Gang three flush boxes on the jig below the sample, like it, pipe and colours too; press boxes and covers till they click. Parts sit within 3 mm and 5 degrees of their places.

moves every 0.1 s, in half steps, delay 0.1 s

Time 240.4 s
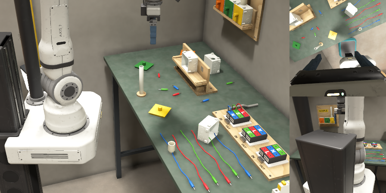C532 R508660607499600499499499400110e434577556

hold
R505506497500506500500
R511514491500516500492
R524530482498532501500
R539548471497552504493
R550564463497566504500
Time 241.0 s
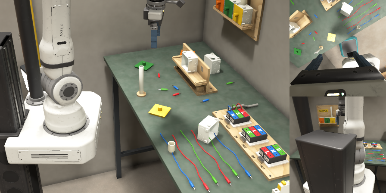C532 R513666603498600499475498403095e439578558

R557574459497576502493
R560578455497580502500
R562580454497582499492
R563580453497582499500
R563580453497582499494
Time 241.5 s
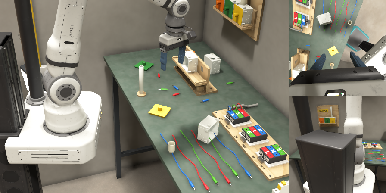C532 R529687591495600498416495447080e457581563

R565582452496582497500
R568582453496582497500
R568582453498582497500
R568584453499582494500
R564580455499578494500
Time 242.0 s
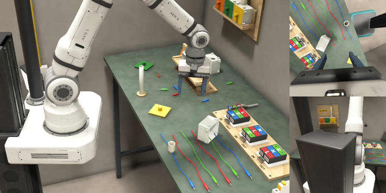C532 R546710578496600500403496522074e480591563

R559572458499570494500
R546556468499554494500
R530534479499534494500
R515516489500518496500
R507506496
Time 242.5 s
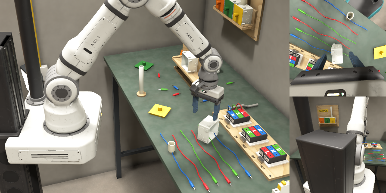C532 R557724570500600500421500562074e492599561

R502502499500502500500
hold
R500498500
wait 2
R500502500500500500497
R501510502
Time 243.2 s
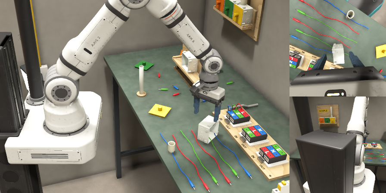C532 R557724570500600500422500562074e492599561

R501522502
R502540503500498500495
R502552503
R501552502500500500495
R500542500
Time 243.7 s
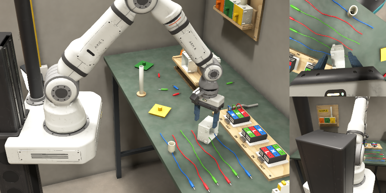C532 R558735571499600500421500562062e498604562

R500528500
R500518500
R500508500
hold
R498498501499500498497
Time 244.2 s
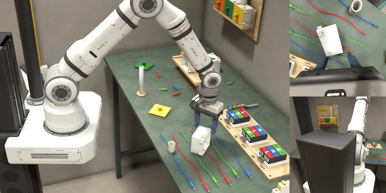C532 R558739571500600500422500562062e501607563

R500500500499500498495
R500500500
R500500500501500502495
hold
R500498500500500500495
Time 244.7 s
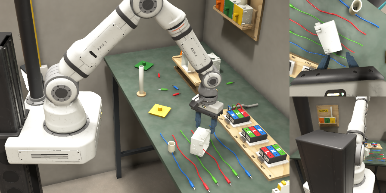C532 R558739571500600500421500562053e501607563

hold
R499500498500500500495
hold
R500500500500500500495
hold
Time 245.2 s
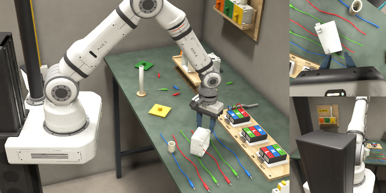C532 R558739571500600500421500562038e501607563

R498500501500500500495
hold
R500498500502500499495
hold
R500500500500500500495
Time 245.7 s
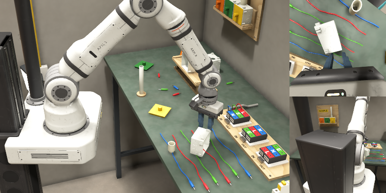C532 R558739571500600501422500562028e501607563

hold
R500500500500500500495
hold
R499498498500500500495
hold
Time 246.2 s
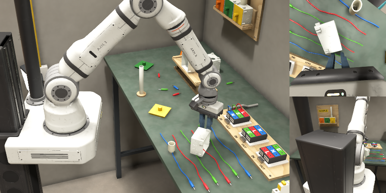C532 R558739571500600500422500562013e501607563

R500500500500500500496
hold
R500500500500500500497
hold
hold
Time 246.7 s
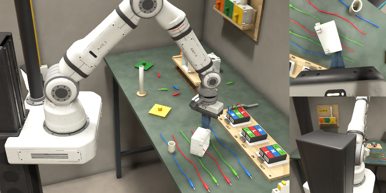C532 R558739571500600500422500562000e501607563

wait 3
R501490502500500500506
R501478502500500500511
R500462500
R498450497500498500537
R489458476500490500500
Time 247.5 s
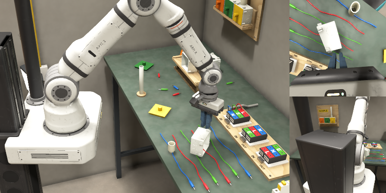C532 R558733571500600500421500562015e497603562

R481476453500484500540
R477486442498482501540
R475488443498482501536
R474490446500484500500
R479492450500486500500
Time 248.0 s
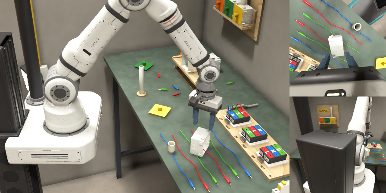C532 R552727558500600500413500549060e491597555

R487494464497490499500
R491496480498494501500
R495498491500496500500
hold
hold
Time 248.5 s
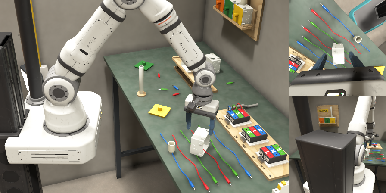C532 R549726551500600500410500543074e489596552

hold
hold
hold
R497508499500502500496
R497520499500504500500
R497532499500504500495
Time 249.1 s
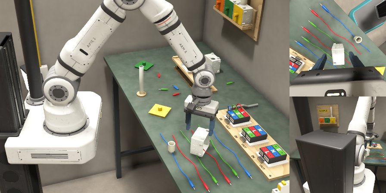C532 R549728551500600500410500544070e490597552

R497540499500504500495
R497542499
R500536500500500500495
R500526500
R500516500
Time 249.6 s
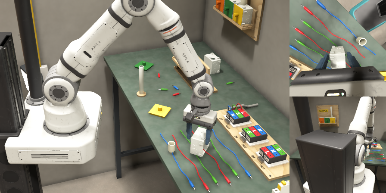C532 R549738551500600500411500546060e496602552

hold
hold
R500500500500500500495
hold
R500500500500500500495
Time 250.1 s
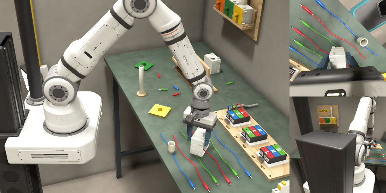C532 R549739551500600500411500546055e497603552

hold
R500498500500500500495
hold
R500498500500500500495
hold
R500500500500500500495
hold
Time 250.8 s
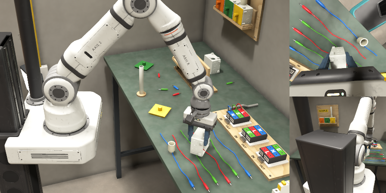C532 R549739551500600500411500546047e497602552

hold
R499488498
R497474499500496500500
R491454500500480500500
R485436502501462502500
R479426503499440503500
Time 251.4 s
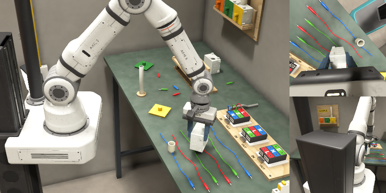C532 R547730551500600500405500532047e490597552

R471426502499422503500
R468428504501416502500
R469428501501416502500
R470426500501416502500
R470426503501414502500
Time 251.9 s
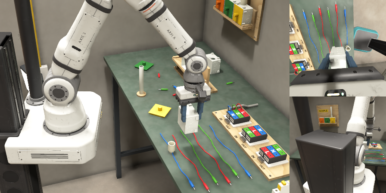C532 R539710552499600500410499457047e473586553

R470428503500414500500
R470428503499416498500
R471432502499422498500
R476440502500430500500
R485458502500450500500
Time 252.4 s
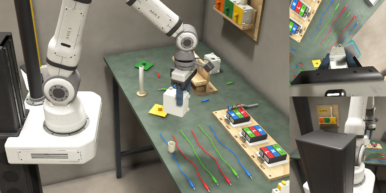C532 R532691552500600500464500407047e454580553

R491476500500470500500
R496490500500486500500
R498496501500494500500
R500498500
hold
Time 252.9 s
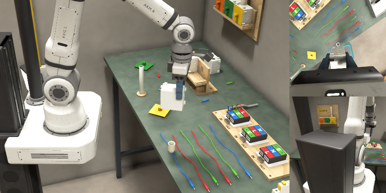C532 R530688553500600500479500402047e451579553

hold
hold
B498500502
B494500509
B487500519
R497498502 B479500533
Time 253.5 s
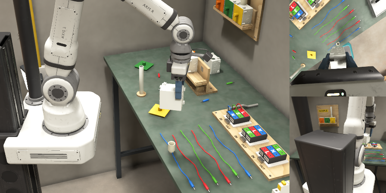C532 R528688554500600500480500402047e448579553

B472500545
B466500557
B461499571
R498500501 B457498583
B452498592
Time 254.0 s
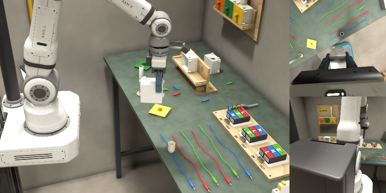C532 R507688568500600500494500400047e429579556

B449497599
R498498501 B447497608
B445496613
B445495617
B445494618
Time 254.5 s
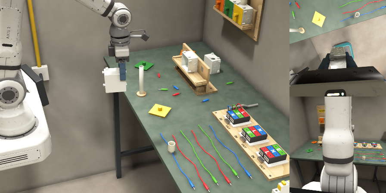C532 R471688587500600500519500402047e398579555

B448494617
B450492615
B453490609
B456490596
B462492580
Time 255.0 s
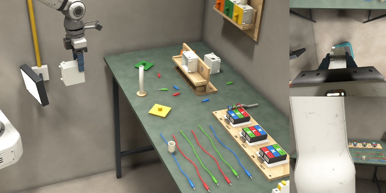C532 R430687601500600500547500412047e369579550

R502504508 B467490564
R503500498 B471489543
B479491525
R502502503 B487491513
R503504505 B494490500
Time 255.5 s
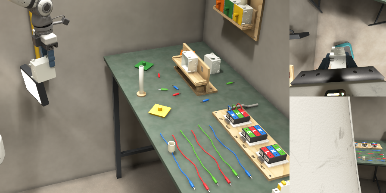C532 R406687606501600500561499420047e355579546

B501489503
B509489513
B517490531
B525492552
R499500503 B532493573
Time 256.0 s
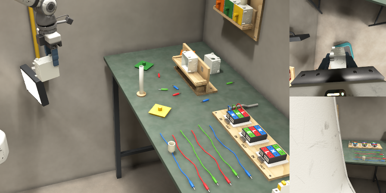C532 R412688612500600500561500421047e361579552

B539496591
B543498604
R499502503 B546500611
R498500501 B547503615
B548506614
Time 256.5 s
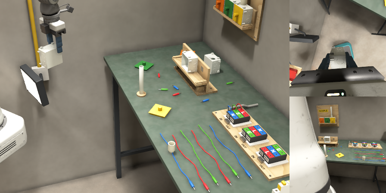C532 R406688644500600500576500435047e368579574

B546507604
B540508593
B536511576
B528513551
B518514528
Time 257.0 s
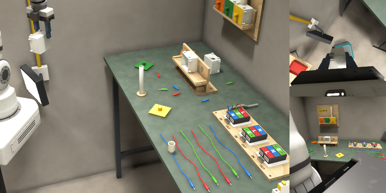C532 R386688674500600500591499458047e369579596

R505498493 B508515505
R506498494 B503518484
B505518477
B511517466
B517517451
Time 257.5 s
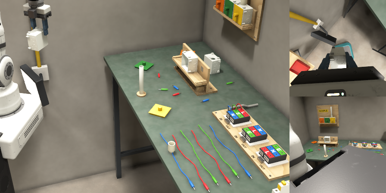C532 R385687679500600500592500460047e370579601

B523516433
R503500501 B528514416
R503500501500502500500 B533512401
R503500501 B538510388
B542507378
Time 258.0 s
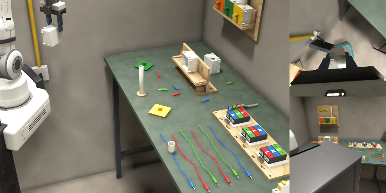C532 R405687690500600500585500447047e379579616

B545505369
R502500499 B547502364
R502500499 B549499361
B551494359
B552491362
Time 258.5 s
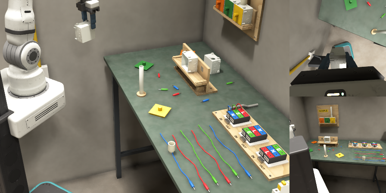C532 R447687697501600500565500424047e400579634

B549493367
B548488378
R499498498 B549482406
B543485423
R490498503 B537486436
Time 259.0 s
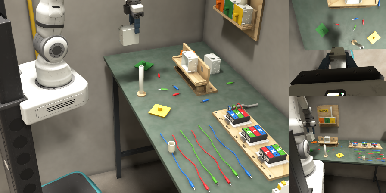C532 R497688682499600500530500405047e427579643

B535480462
B530479469
B523480470
R489496504499498498500 B516478479
B509476493
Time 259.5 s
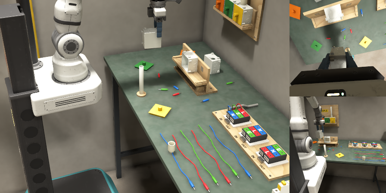C532 R516688677501600499516499401047e443579647

B503475502
hold
R497496502
hold
hold
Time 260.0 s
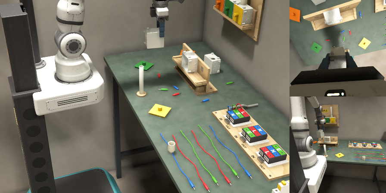C532 R518687677501600500516499401047e444579648

hold
R501506506500490500500 B500500500
R503514514500476500500
R508528527499454503500
R510540538499436503500
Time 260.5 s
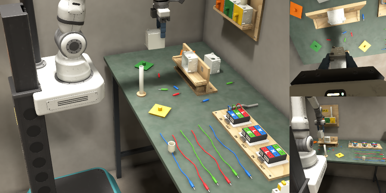C532 R519691680500600499535499406047e447580650

R511548544499422503500
R514552550501416502500
R514554550500414500500
R514554550500412500500
R515554551502412499500
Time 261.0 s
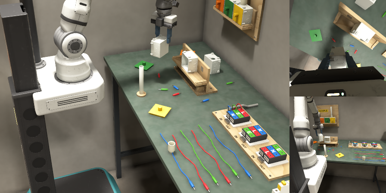C532 R522705693499600499591501459047e460586660

R515554551502414499500
R513550548502420499500
R510546543502428499500
R508532530502448499500
R505518518502468499500
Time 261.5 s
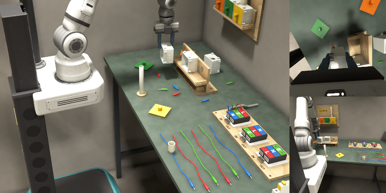C532 R525718705499600500597501526047e470593669

R502506508502484499500
R501502502500494500500
R500500500
hold
hold
hold
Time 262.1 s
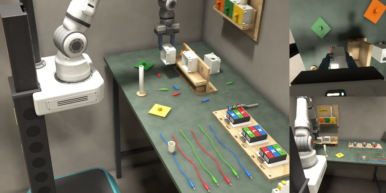C532 R526719706499600500594501533047e471594670

hold
R504502503
R509504504
R517508506
R525510509
R532510512
